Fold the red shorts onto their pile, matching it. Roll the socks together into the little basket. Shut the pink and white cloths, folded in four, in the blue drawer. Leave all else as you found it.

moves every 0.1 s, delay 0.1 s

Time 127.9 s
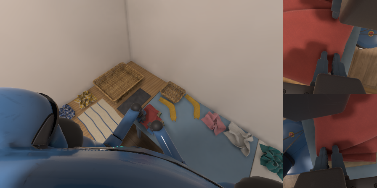C556 R518715311493598520566489574012e556652227 L502714327521598495434511426012e449653261

R504482496500500500509 L498481503500500500508
R510482494 L496481506
R517482491500500499517 L494481511501500500516
R526482487501500497500 L492481517502500501500
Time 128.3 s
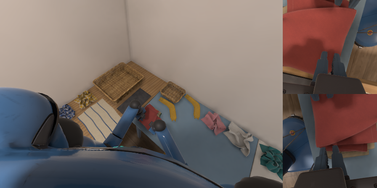C556 R522707309493598521566489574020e557652224 L501707330522598495434511426012e450653262

R534482483501500496510 L491482522502500501524
R537483481500501496500 L491483524502500501500
R536484482500501496508 L491484524503500501508
R531487485501500497500 L492486521
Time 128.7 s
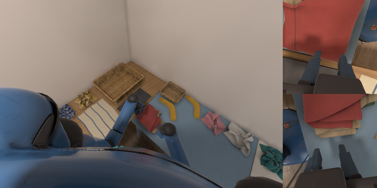C556 R536699301498598521566485574043e559651214 L497699339520598499434513426043e452653267

R523490488501500497500 L494490515502500501500
R512495493 L496495508
R504498498
R501500500
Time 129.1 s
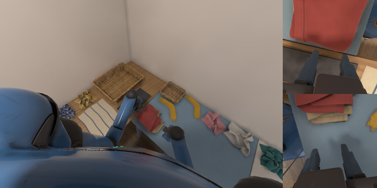C556 R544695297501597522565482574045e558649206 L495695345520598501434514426045e453652271

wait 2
L500499500
B500498497
B500494489
L501500500 B500489478
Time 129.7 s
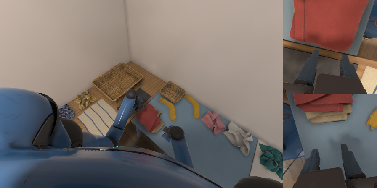C556 R545695297501597522565482574045e558649206 L495695345520598501434514426045e453652271

B500485467
B500480457
B499475448
B499471440
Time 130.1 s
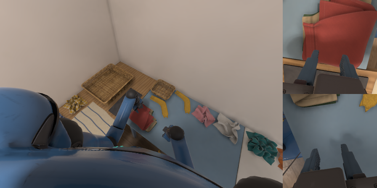C556 R545695297501597522565482574045e558649207 L495695345520598501434514426045e452652271

B499469433
B498466427
B498464424
B498464423
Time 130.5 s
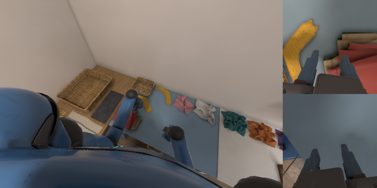C556 R545695297501597522565482574045e557649208 L495695345520598501434514426045e450652270

B498465423
B498466425
B498467429
B498469435
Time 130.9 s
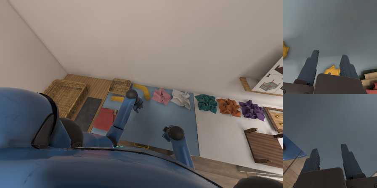C556 R544695297501597522565482574045e556649208 L494695345519598501434514426045e450652271

B499473443
B500477450
B500482460
B500487471
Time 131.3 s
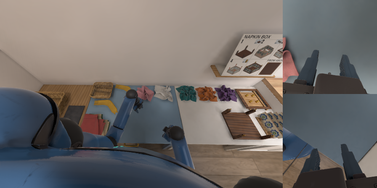C556 R544695297501597522565482574045e557649207 L494695345519598501434514426045e451652271

B500492482
hold
hold
hold
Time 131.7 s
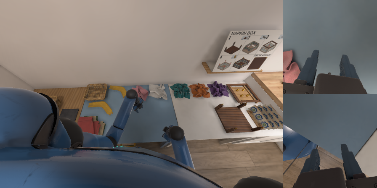C556 R544695297501597522565482574045e558649206 L494695345519598501434514426045e453652272

hold
hold
hold
R493501505502504505500 L498500503500497501500
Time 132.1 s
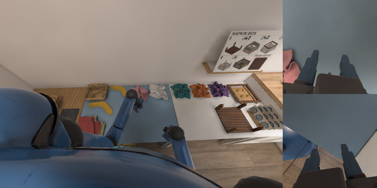C556 R544695297501597522565482574045e558649206 L495695345519598501434514426045e453652271

R485501511504508510500 L495501507500495501500
R482501513504509512500 L492502511500493501500
R482500513504509512500 L491503512500491502500
R483499512504509512500 L491502513500490502500
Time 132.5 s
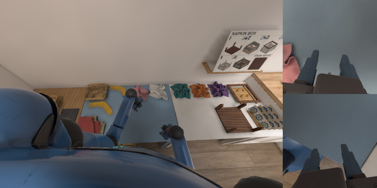C556 R538696302489595529576490564045e558649207 L492696349517598503442513420045e454652274

R484499511503509512500 L490502515501489502500
R484498511503509513500 L489503516501488503500
R484497512502510513500 L488503516500488503500
R485497511502510513500 L488503517500488503500
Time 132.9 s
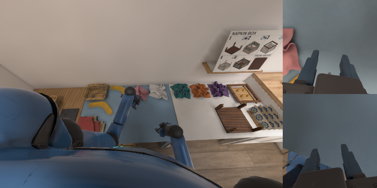C556 R531695307477591535585501553045e557649208 L488697355513599506454511412045e454651276

R485496511502509513500 L488504517501487503500
R485495510501509513500 L488504517501487502500
R486494510500510513500 L488504516500488502500
R487494510500510514500 L488503516500488502500
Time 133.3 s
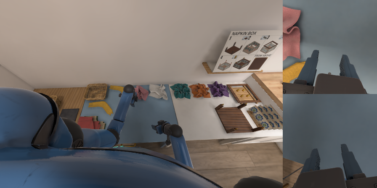C556 R525693312466585540590517540045e557649209 L482699362508599508472510405045e455651281

R487494510500510514500 L488504515501488502500
R488493510500510514500 L489504515501489502500
R488492510499510514500 L489505515500489501500
R489492510499510514500 L488506516500488501500
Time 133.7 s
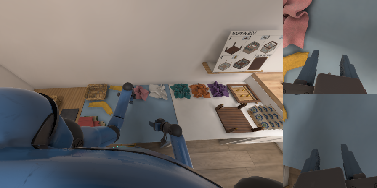C556 R519691316455576546589537526045e556650210 L477701369504599510489510401045e456649286

R490491510499509514500 L488507516500487501495
R491491509498509514500 L488508515500487501500
R491491509498510514500 L488509516500487501500
R492491509497510514500 L488509516500488501500
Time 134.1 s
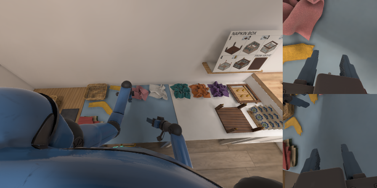C556 R515687321447567552582556512045e556650211 L472705376501600510508510401045e456648292

R493490509497509515500 L488509516500488500500
R494490509497509515500 L488509516500488500500
R494490509497509515500 L489509515499488501500
R494489509496509515500 L490508514500489501500
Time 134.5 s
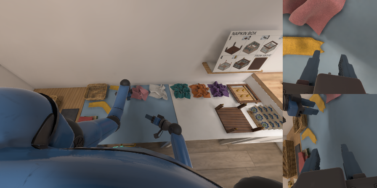C556 R512683325441557557568573498045e556650212 L467709384498600509527509404040e455645299

R495489509496509515500 L490508512500490500500
R496490508496509515500 L491507511500491500500
R497490508496508515500 L492506510500492500500
R498489508495508515500 L493505508500493500500
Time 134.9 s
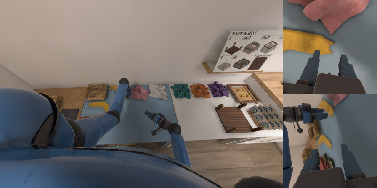C556 R509678329437545563546587483045e555650213 L462713390497600508542508410040e455641307

R499490508495508514500 L495504506500495501500
R499494504497505508500 L498501503500497501500
R500498501 L500500501500499500500
hold
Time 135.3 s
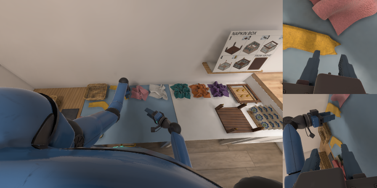C556 R509675331436540565532591476045e555651213 L461714391496600507547509412040e455639309

hold
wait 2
R499500500
L499500500
hold
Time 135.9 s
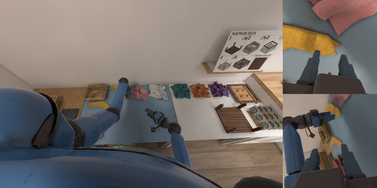C556 R509675331436540565533591476045e555651213 L461714391496600507547509412040e455639309

hold
hold
L500504499
L500509499
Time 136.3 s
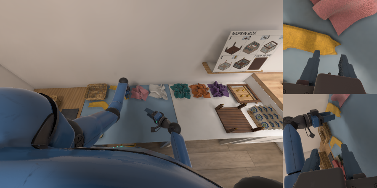C556 R509675331436540565533591476045e555651213 L461714391496600508547509412040e455639309

L500514500
L500516501
L500516500
L500515499
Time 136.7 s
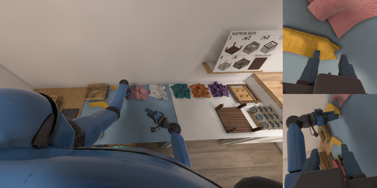C556 R509675331436540566533591476045e555651213 L461721391496600507547508412040e455638311

L500513499
L500510500
L500505500
hold
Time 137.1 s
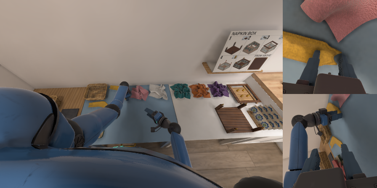C556 R509675331436540566533591476045e555651213 L461726391496600507547508412040e455637314

hold
L500501501500500500493
L499501501500500500490
L499501502500500500490
L498501503500500500490
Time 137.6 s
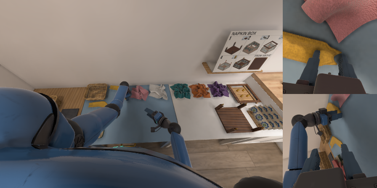C556 R509675331436540566533591476045e555651214 L461726392496600507547509412040e455636314

L498501504
L498501504500500500490
L497501504500500500490
L497501504501500500490
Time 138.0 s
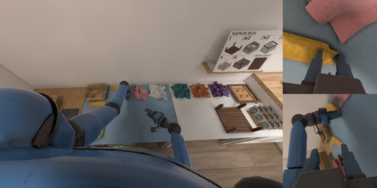C556 R509675331436540566533591476045e555651214 L460726393496600507547508412030e455634317

L498501504
L498501503500500500490
L498501502500500500490
L499500502500500500490
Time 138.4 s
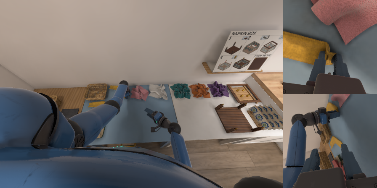C556 R509675331436540566533591476045e555651214 L459726395496600507547509412020e455633319

L499500501500500500490
hold
L500500500500500500495
L500500500500500500495
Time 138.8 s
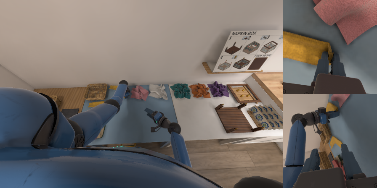C556 R509675331436540565533591476045e555651213 L459726395496600507547509412010e455632319

L500500500500500500495
hold
hold
hold
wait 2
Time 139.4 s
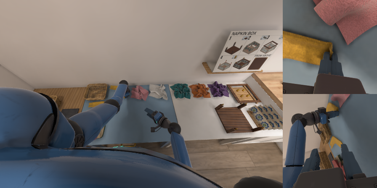C556 R509675331436540565533591476045e555651214 L459726395496600507547509412003e455632319

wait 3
R499496503498503506500 L498493499501500500500
R499492506496506512500 L497486497502500501500
R500491507495506514500 L496480495502500501500
R501491506495506514500 L496475495503500501500
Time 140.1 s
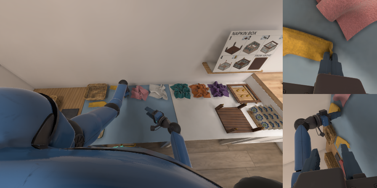C556 R509673333435535568520593471045e555651214 L458722394495599509546511412003e454636315

R501491506495507514500 L494472494503500502500
R501491506495507514500 L493472493503500502500
R502491507495506514500 L492474492
R503492507495506514500 L491477491502500501500
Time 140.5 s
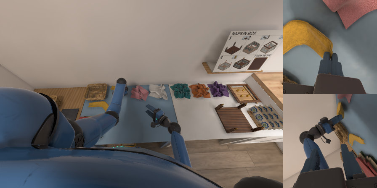C556 R509669336436527572497593462045e555651214 L455710391493599514546516413003e453642305

R503492506495506514500 L488479490502499502500
R503492506495505514500 L485480488
R503492506495505514500 L480481486501498501500
R503492506494505515500 L475483483501497500500
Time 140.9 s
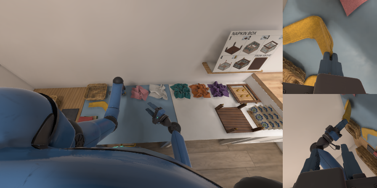C556 R511666339437519575474586456045e555651215 L450701387491598516547519414003e451645298

R504493505494505515500 L473484482501497500500
R504493506494505514500 L472486483500497501500
R505493506494505514500 L472490484500496501500
R505493505495505514500 L472494486501496501500
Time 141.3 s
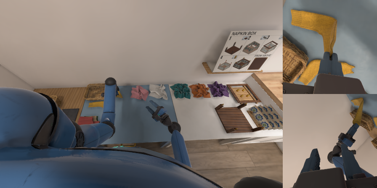C556 R513662342439511579450572451045e555651216 L436694378490598517552520417003e448648290

R506494505495505514500 L472498488501496501500
R505494505494504515500 L472502490501495501500
R505494505494504515500 L471505492501494501500
R506495505494504514500 L471507492501493501500
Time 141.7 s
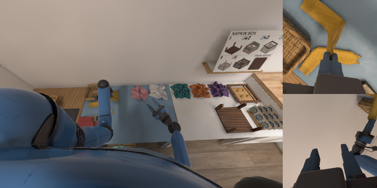C556 R515660344443505582434556450045e554651216 L425694374488598518556522420003e446649286

R506495505494504514500 L473509492501493501500
R506495505494503515500 L476510493501494501500
R506495504494503515500 L482511493500496501500
R507495504495503515500 L489512492500497501500
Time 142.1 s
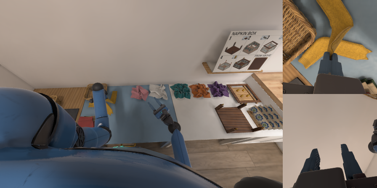C556 R517658346446501584421535450045e554651217 L414698371485597518564523426003e444650284

R506495504495503515500 L496513491
R507496504494503515500 L501515489
R507496504494503515500 L505518488
R507496504495503515500 L506520488
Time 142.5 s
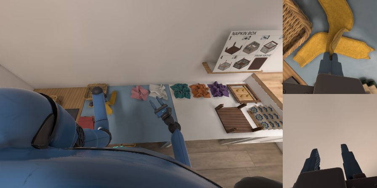C556 R520656348451496587413511451045e554651217 L412705367484597518565524428003e444651280

R506497504495503515500 L507520488
R506497504494502515500 L508519488
R507497503494502515500 L509518487
R507497503495502515500 L510517488499500499500
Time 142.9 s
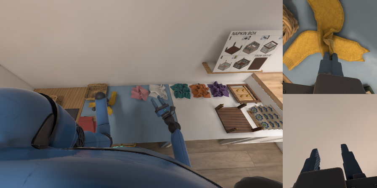C556 R523655349455493589412487455045e554651218 L416713361484597518565524428003e446652275

R507498503495502515500 L512516488498500498500
R507498504495502515500 L512515489497500497500
R507498503495502515500 L510513491497500497500
R506498503495501514500 L508510493498500498500
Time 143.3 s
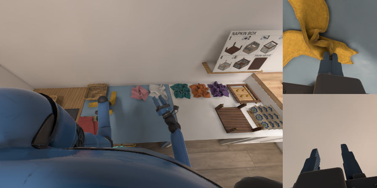C556 R526654351460489591416463459045e554652218 L420720356487598514565519427003e447652271

R504499501497501509500 L504505496499500499500
hold
hold
hold
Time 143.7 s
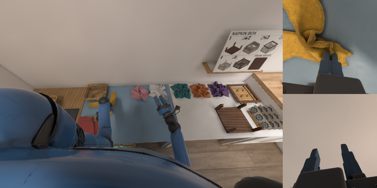C556 R528653351462488592421453462045e554651218 L422722355488598513566517427003e447652271

L501502500498500498500
L502503499495500495500
L501504499493500494500
L501504500493500494500
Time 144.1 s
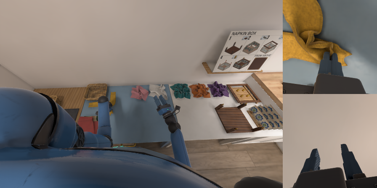C556 R528653351462488592421453462045e554651218 L422723355493599508566511426003e447652273

L502504499494500495500
L502502499496500496508
L502501498
L502500498499500499520
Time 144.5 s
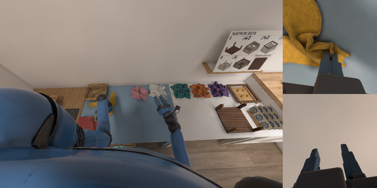C556 R528653351462489592421453462045e554651218 L423725354499600500567501425003e445651278

L504500496
L505500495500500500527
L505500494
L505499495500500500512
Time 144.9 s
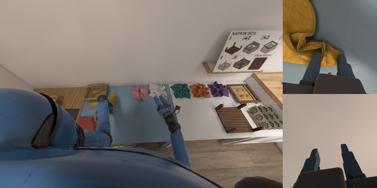C556 R528653351462489592421453462045e554651218 L425725353500600500566500425034e445651277

L505500495
L503500496
L502500497502500501500
L501501498503500503500
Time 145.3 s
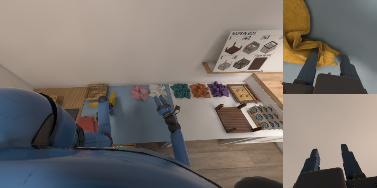C556 R528653351462488592421453462045e554651218 L426725351500600500567500425046e446652275

L501502499504500504500
L500502500505500505500
L500502500505500505500
L500501500505500504500
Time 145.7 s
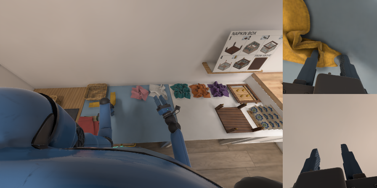C556 R528653351462488592421453462045e554651218 L427726350493600507566510426046e448652271

hold
hold
hold
L499502501500500501493
L498502502501500501487
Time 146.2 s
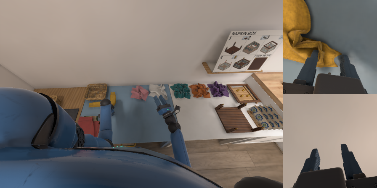C556 R528653351462488592421453462045e554652218 L427726351491599510566514426046e448653268

L497502502502500502500
L497502502502500503488
L497502503503500503500
R499500501 L496501504503500502493
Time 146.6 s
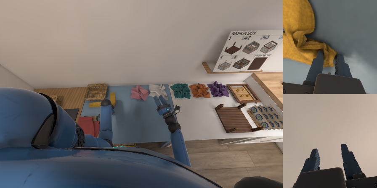C556 R528653352462488592421453462045e554652218 L426726351488598513565518426027e448653267

L495502505503500502500
L496501505502500502493
L496501505502500503500
L497500503502500502495
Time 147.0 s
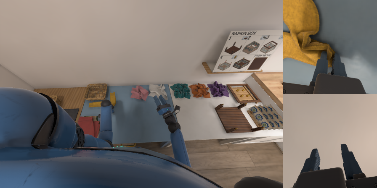C556 R528653352462488592421453462045e554652218 L424726353485598516565522427013e448653267

L498501503502500501500
L498500502501500501495
L498499502501500501500
hold
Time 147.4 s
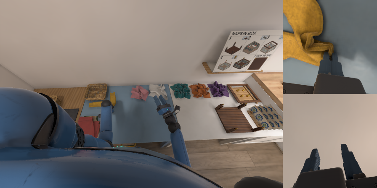C556 R528653352462488592421453462045e554652218 L423726354483597518564525428004e449653267

L499500501
hold
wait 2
L499494502
L497488504500502500500
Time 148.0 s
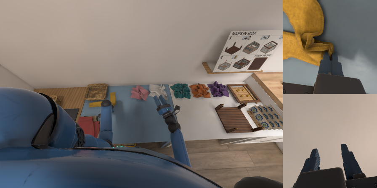C556 R528653352462488592421453462045e554652218 L423726354483597519564525428004e449653267

L496483505499503499500
L495480506499503499500
L494477507499504499500
L494477507498504499500
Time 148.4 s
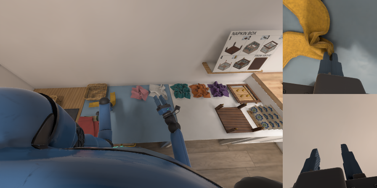C556 R528653352462489592421453462045e554652218 L422719356485597519562524425004e448652268

L495478507498504499500
L495479507499504499500
L496483505499503499500
L497487503499502500500
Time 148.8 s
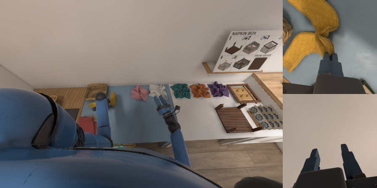C556 R528653352462488592421453462045e554652218 L419709360487598518557522421004e447652272

L498493502
hold
L500499500
hold
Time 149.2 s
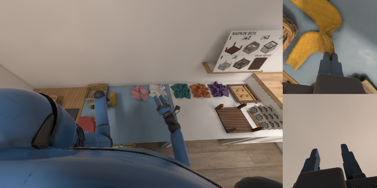C556 R528653352462489592421453462045e554652218 L418705360488598517556521420004e446652274

hold
R499498499498499505500 L501495501502503500500
R497497498497499511500 L501488503505507500500
R497497498496499513500 L500483503507510501500
